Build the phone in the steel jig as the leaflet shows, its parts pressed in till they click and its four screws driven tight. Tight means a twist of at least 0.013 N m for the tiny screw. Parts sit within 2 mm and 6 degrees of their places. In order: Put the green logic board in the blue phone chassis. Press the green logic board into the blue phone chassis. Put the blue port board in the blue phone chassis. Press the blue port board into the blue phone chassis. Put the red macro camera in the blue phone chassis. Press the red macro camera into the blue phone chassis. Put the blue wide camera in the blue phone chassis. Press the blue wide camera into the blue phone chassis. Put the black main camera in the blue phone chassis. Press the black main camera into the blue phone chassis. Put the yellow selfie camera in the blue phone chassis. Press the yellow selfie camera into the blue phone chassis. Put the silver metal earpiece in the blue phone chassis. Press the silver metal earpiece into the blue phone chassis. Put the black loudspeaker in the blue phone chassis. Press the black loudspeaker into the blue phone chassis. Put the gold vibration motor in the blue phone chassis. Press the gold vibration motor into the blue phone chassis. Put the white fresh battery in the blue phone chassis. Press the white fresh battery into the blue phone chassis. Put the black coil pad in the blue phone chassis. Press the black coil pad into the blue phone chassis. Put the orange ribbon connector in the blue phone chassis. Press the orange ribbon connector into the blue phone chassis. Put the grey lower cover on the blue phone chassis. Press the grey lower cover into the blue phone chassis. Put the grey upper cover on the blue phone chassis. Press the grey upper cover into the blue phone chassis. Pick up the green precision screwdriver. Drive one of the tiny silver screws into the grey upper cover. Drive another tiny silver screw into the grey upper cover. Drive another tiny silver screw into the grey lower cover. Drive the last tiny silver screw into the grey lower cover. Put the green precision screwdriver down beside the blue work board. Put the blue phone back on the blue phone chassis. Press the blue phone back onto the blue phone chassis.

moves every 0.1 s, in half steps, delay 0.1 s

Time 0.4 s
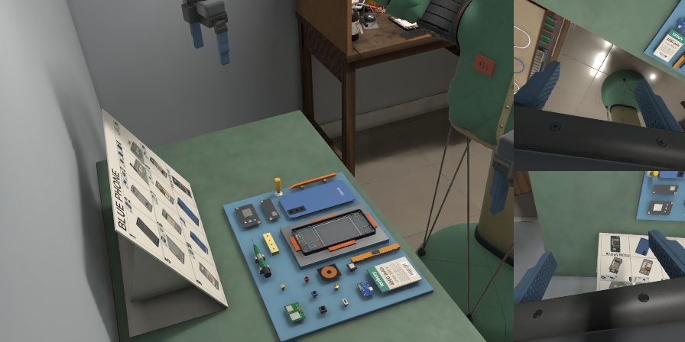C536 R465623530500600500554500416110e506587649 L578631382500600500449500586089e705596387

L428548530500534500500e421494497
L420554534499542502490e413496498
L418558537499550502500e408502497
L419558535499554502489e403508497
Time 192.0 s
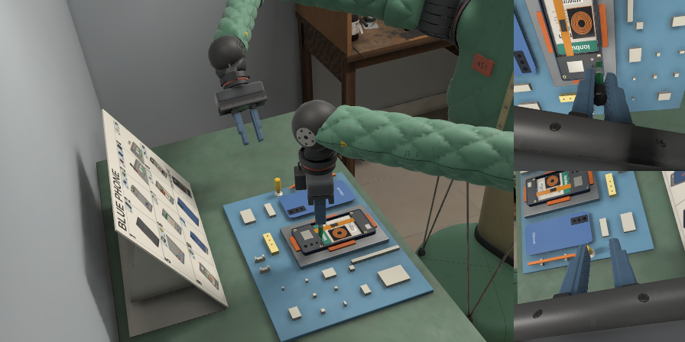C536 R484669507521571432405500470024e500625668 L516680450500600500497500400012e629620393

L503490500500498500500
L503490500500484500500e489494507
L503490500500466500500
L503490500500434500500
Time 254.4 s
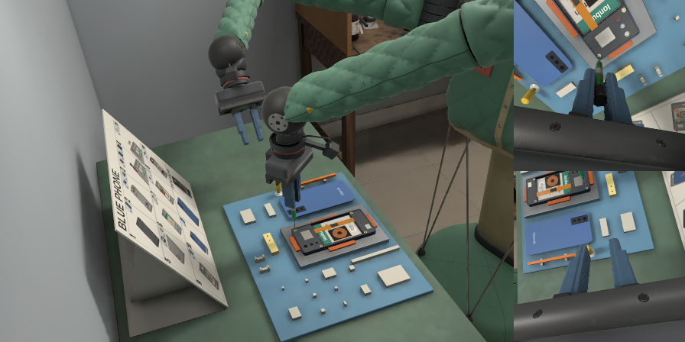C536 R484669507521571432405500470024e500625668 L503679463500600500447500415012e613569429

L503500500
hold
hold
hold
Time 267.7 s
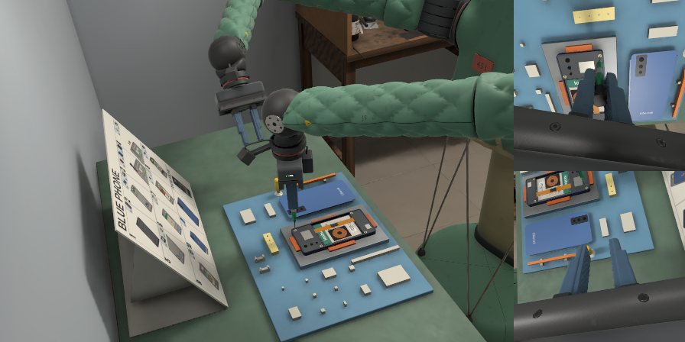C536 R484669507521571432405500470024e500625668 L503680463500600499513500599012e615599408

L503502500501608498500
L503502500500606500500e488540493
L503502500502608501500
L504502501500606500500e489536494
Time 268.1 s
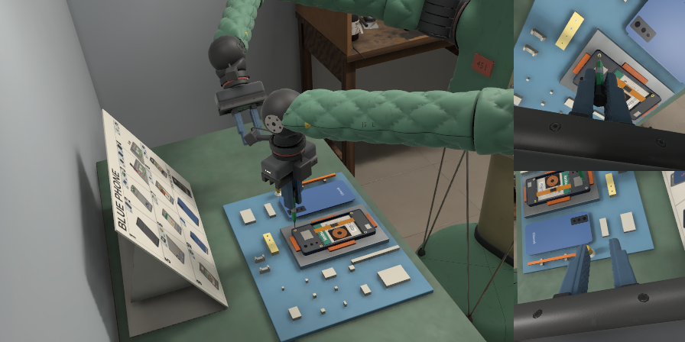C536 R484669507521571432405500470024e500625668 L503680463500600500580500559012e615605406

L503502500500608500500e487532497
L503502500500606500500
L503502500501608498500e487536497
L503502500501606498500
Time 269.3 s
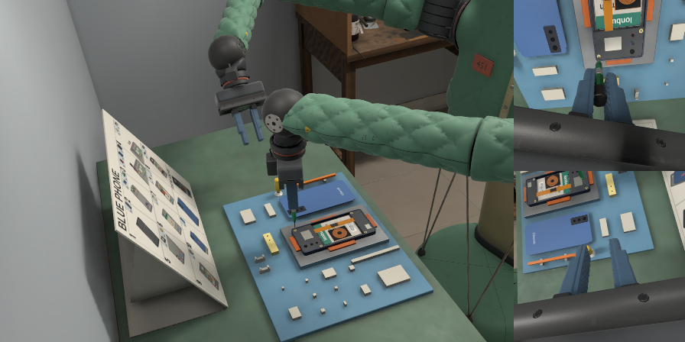C536 R484669507521571432405500470024e500625668 L503680463500600499495499400012e614618402

hold
hold
L503498500
L503492500
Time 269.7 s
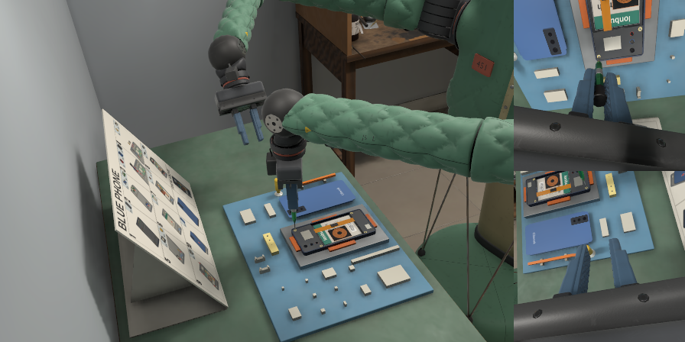C536 R484669507521571432405500470024e500625668 L503680463500600500493500400012e614618402

L503490500500488500500
L503492500500472500500e489500507
L503492500499446502500e491492508
L503492500499416502500e490488510
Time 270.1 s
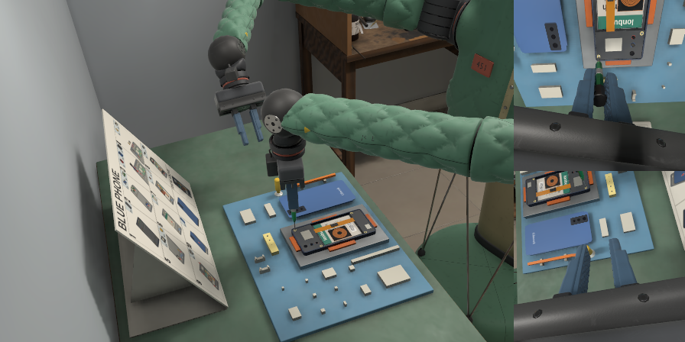C536 R484669507521571432405500470024e500625668 L503680463501600500508500400012e614618402

L503494500500398500500e490490510
L503498500500396500500
L503498500500396500500e490490510
L503498500500396500500
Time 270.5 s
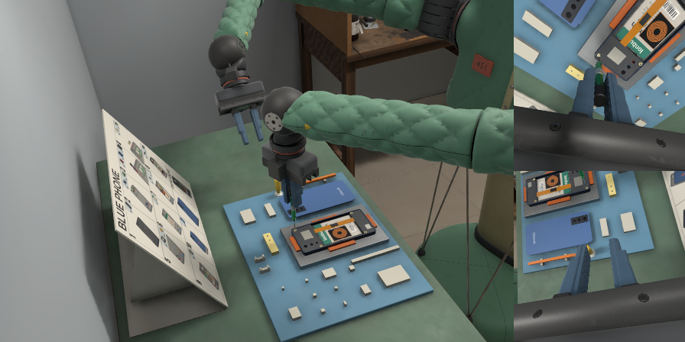C536 R484669507521571432405500470024e500625668 L503679463500600500575499434012e614614403

L503496500499396502500e487486513
L504498498500394500500e490484513
L503494500500396500500
L503496500500394500500e487486513
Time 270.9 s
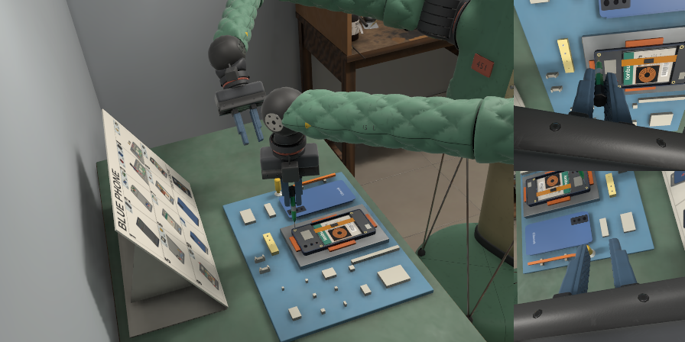C536 R484669507521571432405500470024e500625668 L503679463500600500600500508012e615608404

L503498500500394500500
L503496500500396500500e488482516
L503498500500394500500
L503496500499394502500e489480517
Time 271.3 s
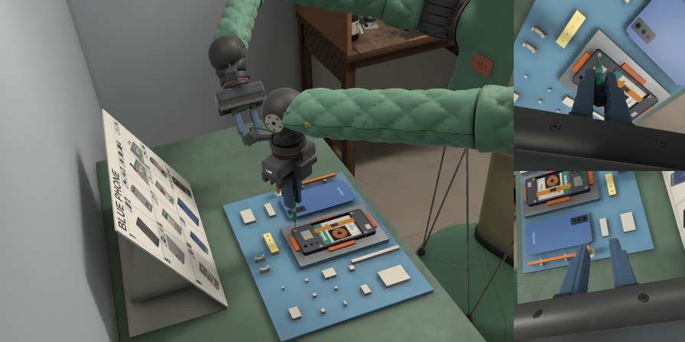C536 R484669507521571432405500470024e500625668 L503679463501600500564499577012e615603406

L503498500499394502500
L503496500500394500500e488478519
L503496500500394500500
L503494500500392500500e487478520
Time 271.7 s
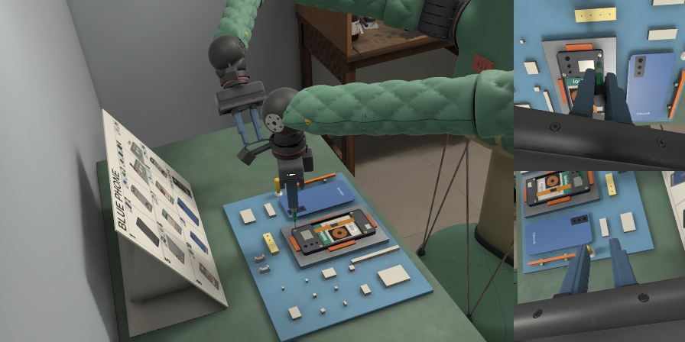C536 R484669507521571432405500470024e500625668 L503679463500600500488500599012e615597409

L503498500500396500500
L504496498500394500500e487476523
L503496500499394502500
L503496500499394502500e486472527
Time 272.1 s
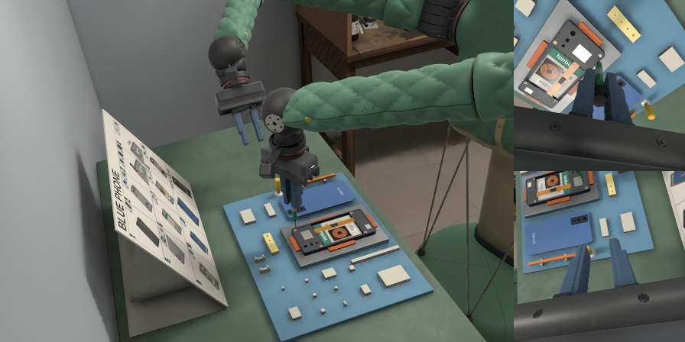C536 R484669507521571432405500470024e500625668 L503679463501600500420501561012e615589413

L503498500499392502500
L503496500500392500500e482472532
L504496498502394501500
L503496500499396502500e482470536
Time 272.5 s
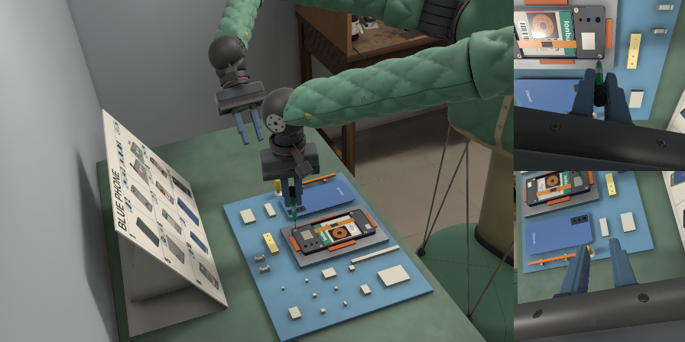C536 R484669507521571432405500470024e500625668 L503679463500600500401500483012e614581419

L503498500500396500500e479468542
L503496500500398500500
L503496500499424502500
L504496498499468502500
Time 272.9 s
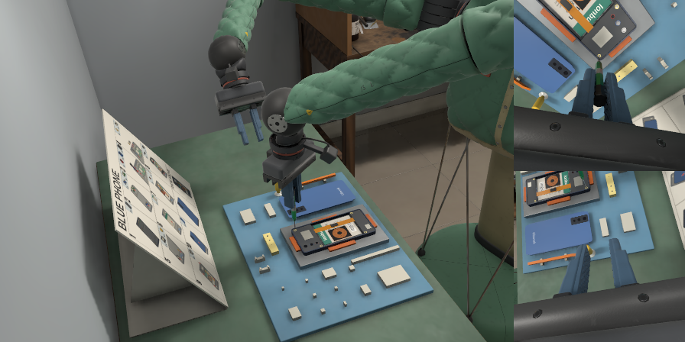C536 R484669507521571432405500470024e500625668 L503679463500600500441500420012e614571427

hold
hold
L503500500
L503500500
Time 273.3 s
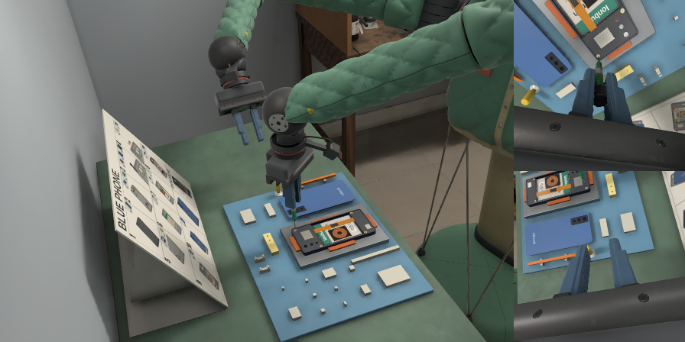C536 R484669507521571432405500470024e500625667 L503679463500600500446500416012e614570428

L503502500
hold
L503500500
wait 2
L503498500
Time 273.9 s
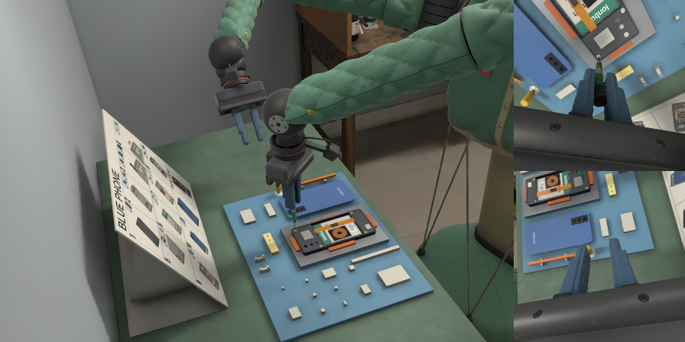C536 R484669507521571432405500470024e500625668 L503680463500600500446500416012e614570428

L502498501
L503498500
hold
hold
L503498500
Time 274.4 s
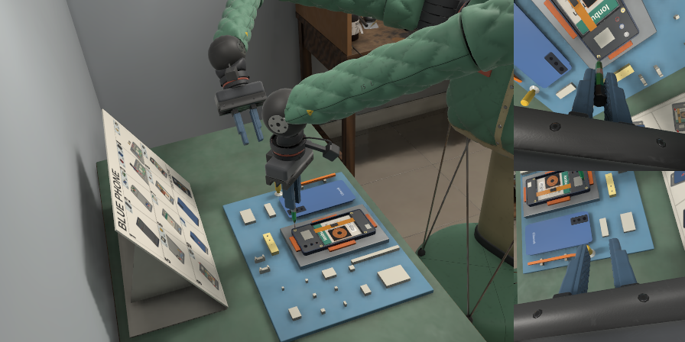C536 R484669507521571432405500470024e500625668 L503680463500600500446500416012e614570428

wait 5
L504498501
hold
L503500500
hold
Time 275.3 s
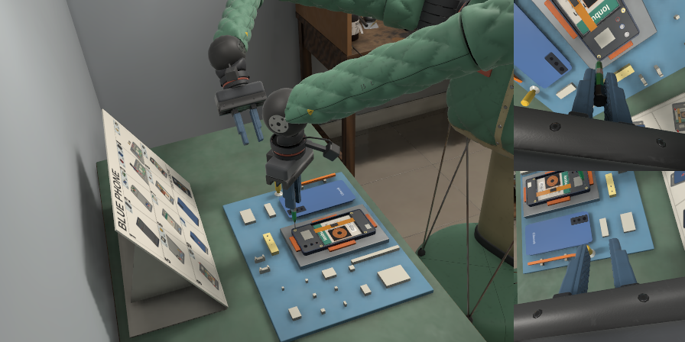C536 R484669507521571432405500470024e500625668 L503680463500600500446500416012e614570428

hold
L501498498
L500496500
Le482510506
L504496501
L504496498
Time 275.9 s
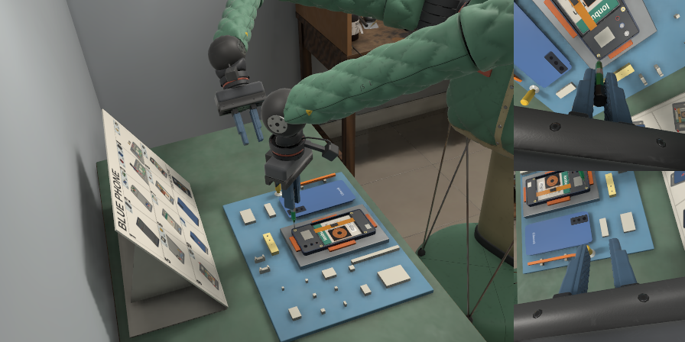C536 R484669507521571432405500470024e500625668 L503680463500600500446500416012e613570428

hold
L503498500
hold
hold
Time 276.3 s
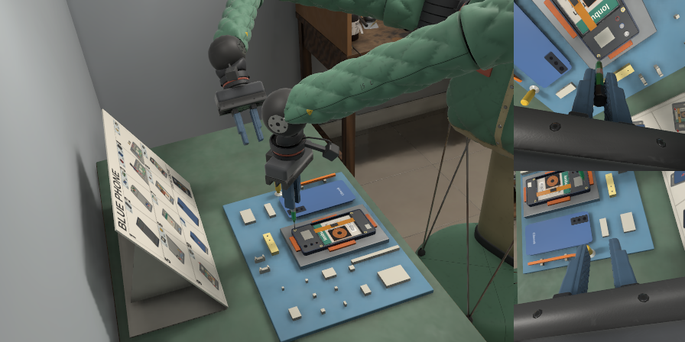C536 R484669507521571432405500470024e500625668 L503680463500600500446500416012e613570428

L504496498
L503496500
L502498501
hold
L504498498
